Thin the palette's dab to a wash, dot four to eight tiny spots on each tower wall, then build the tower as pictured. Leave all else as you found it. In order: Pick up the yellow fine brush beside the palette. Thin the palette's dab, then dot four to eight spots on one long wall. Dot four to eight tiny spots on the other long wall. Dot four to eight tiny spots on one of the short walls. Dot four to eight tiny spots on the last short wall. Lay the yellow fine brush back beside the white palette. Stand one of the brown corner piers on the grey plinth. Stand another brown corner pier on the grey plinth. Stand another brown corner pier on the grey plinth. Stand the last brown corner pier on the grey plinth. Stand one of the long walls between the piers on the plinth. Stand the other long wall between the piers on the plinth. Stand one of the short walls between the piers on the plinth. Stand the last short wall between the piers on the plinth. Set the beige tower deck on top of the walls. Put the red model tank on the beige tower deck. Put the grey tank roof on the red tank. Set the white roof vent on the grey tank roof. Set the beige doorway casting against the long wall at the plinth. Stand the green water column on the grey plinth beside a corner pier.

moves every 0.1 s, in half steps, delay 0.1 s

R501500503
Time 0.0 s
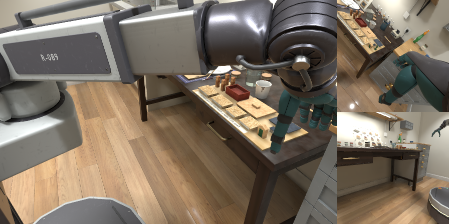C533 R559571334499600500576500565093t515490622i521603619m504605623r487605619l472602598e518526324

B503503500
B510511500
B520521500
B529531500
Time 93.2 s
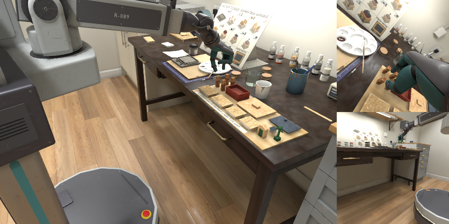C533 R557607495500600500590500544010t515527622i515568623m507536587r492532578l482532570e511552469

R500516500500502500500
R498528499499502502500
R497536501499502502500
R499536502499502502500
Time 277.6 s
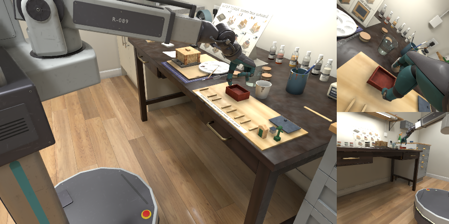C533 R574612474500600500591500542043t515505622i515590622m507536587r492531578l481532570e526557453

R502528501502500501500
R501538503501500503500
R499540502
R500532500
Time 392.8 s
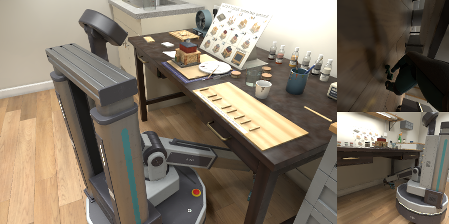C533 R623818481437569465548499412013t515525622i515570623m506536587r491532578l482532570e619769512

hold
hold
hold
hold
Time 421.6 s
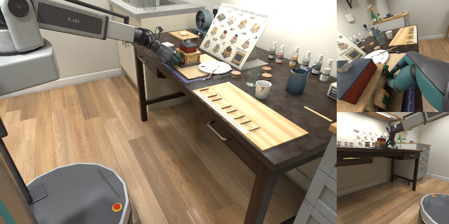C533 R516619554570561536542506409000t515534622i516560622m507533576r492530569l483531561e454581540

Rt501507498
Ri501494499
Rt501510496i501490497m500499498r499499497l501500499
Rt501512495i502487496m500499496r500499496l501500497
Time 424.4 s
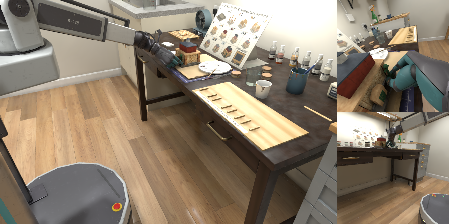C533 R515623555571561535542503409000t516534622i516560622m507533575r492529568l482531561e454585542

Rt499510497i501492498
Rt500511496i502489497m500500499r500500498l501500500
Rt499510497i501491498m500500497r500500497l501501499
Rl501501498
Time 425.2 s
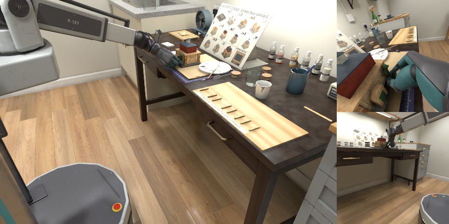C533 R515623555571561535542503409000t516535622i517560622m507533571r492529564l483531557e454585542

Rt499504499i500497499l500500501
Rt500501500i501500500m500500501r500500501
Rt500499500i501501500m500500499
Rm500500499
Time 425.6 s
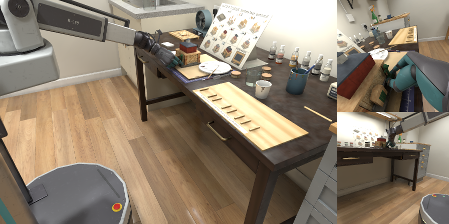C533 R515623554571561535542503409000t516534622i516561622m507533571r492529564l482531557e454585542

R502500501t500499500i500501500r500500499
Rt500498500r500500499
Rt500494500i499505501m500500501r499500500
Rt499491500i498507501m500501508r500500505l501500505
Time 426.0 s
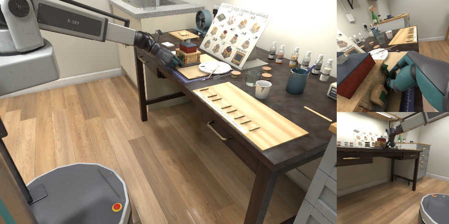C533 R515623555571562535542503409000t516533622i517562622m507533571r492529565l482531558e454585542

R503500499t499494500m500502511r500499506l500500505
Rt499498500i499503500m499502510r499501509l500501508
R502500496m499502505l500501504
Rm500501503r499502505
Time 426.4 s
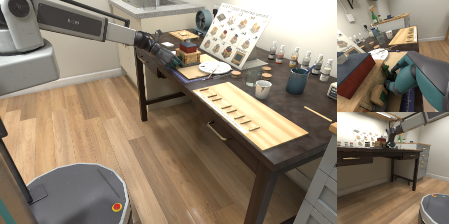C533 R516623555571562535542503409010t515526622i515569623m507534581r492529571l482531563e454585542

Rm500501503r500501503l500501502
Rm500501503r500501503l500501505
Rm500501503
hold
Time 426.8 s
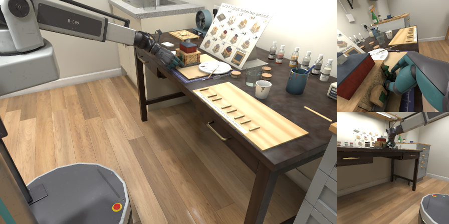C533 R515623554571561535542503409011t515526622i515569623m506536585r491531577l482532567e454585541

hold
Rl500500501
hold
Rt499501500l500500501
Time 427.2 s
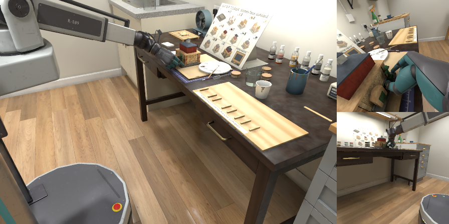C533 R515623554571561535542503409012t515526622i515569623m507536586r491531578l482532570e454585541

R499498497
R495494496
R488484493499500502500
R480474490
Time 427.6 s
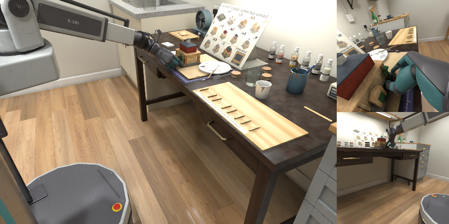C533 R515623554571562535542503409011t515527622i515569623m507536586r491531579l482532570e453584541

R469456485498500506500
R463440480496500509500
R457428478493500512500t501500500
R457422478493500512500
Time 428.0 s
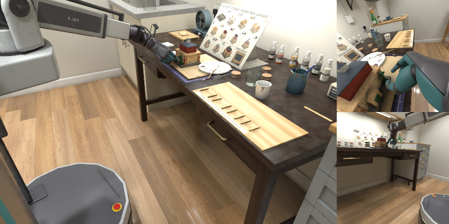C533 R509614551568565533542503409011t514527622i515569623m507536587r491531579l482532570e448575538

R464432483495500511500
R473452487496500509500
R486474492
hold
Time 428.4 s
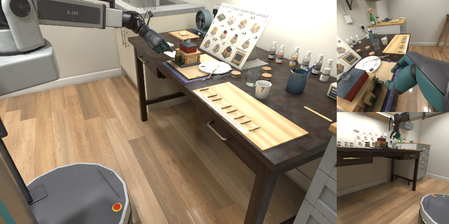C533 R500601547563571531542502409011t515527622i515569623m507536587r491531579l482532570e443561534

hold
hold
hold
hold
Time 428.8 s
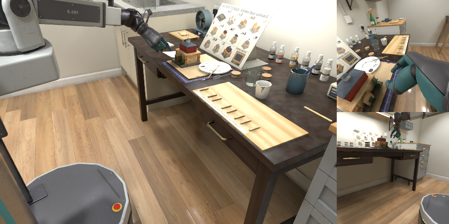C533 R500599546563572530542502409011t515527622i515569623m507536587r491531579l482532570e442559534

hold
hold
hold
hold
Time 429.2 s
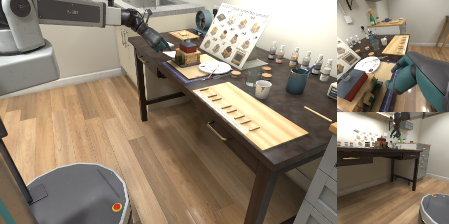C533 R500599546563572530542502409011t515527622i515569623m507536587r491531579l482532570e442559534

hold
hold
hold
hold
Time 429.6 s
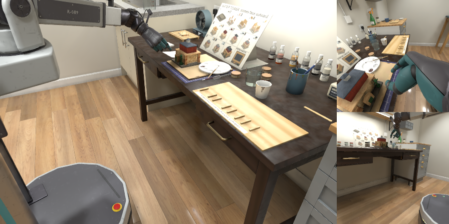C533 R500599546563572530542502409011t515527622i515569623m507536587r491531579l482532570e442559534

hold
hold
hold
hold
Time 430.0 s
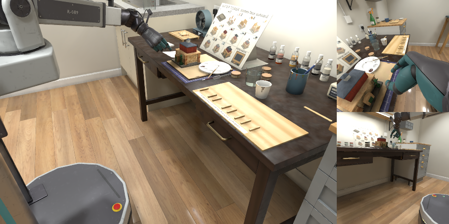C533 R500599546563572530542502409011t515527622i515569623m507536587r491531579l482532570e442559534

hold
hold
hold
hold
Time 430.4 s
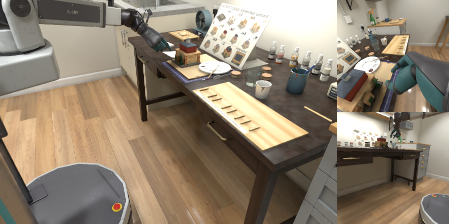C533 R500599546563572530542502409011t515527622i515569623m507536587r491531579l482532570e442559534

hold
hold
hold
hold
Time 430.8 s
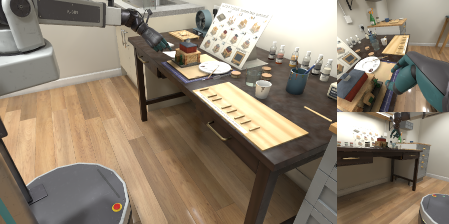C533 R500599546563572530542502409011t515527622i515569623m507536587r491531579l482532570e442559534

hold
hold
hold
hold
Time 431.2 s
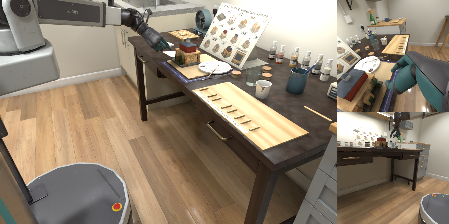C533 R500599546563572530542502409011t515527622i515569623m507536587r491531579l482532570e442559534

hold
hold
hold
hold
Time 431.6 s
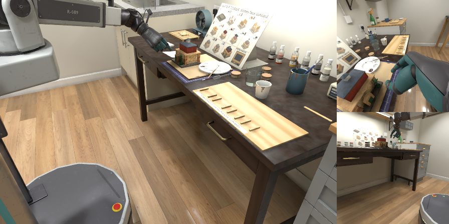C533 R500599546563572530542502409011t515527622i515569623m507536587r491531579l482532570e442559534

hold
hold
hold
hold
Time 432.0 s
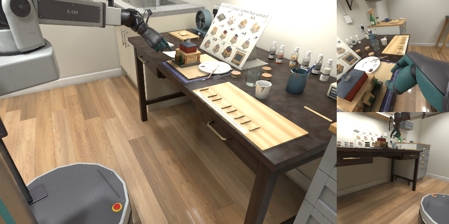C533 R500599546563572530542502409011t515527622i515569623m507536587r491531579l482532570e442559534

hold
hold
hold
hold
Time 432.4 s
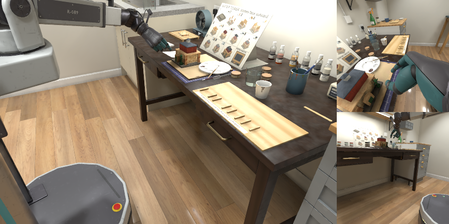C533 R500599546563572530542502409011t515527622i515569623m507536587r491531579l482532570e442559534

hold
hold
hold
hold
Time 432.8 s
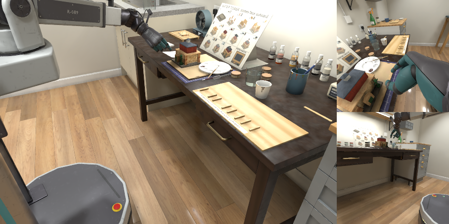C533 R500599546563572530542502409011t515527622i515569623m507536587r491531579l482532570e442559534

hold
hold
hold
hold
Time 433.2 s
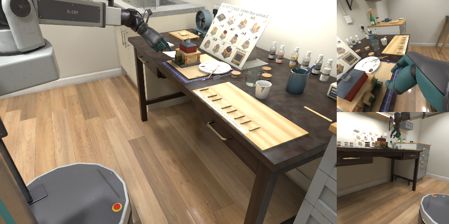C533 R500599546563572530542502409011t515527622i515569623m507536587r491531579l482532570e442559534

hold
hold
hold
hold
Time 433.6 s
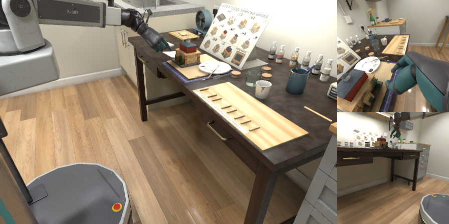C533 R500599546563572530542502409011t515527622i515569623m507536587r491531579l482532570e442559534

hold
hold
hold
hold
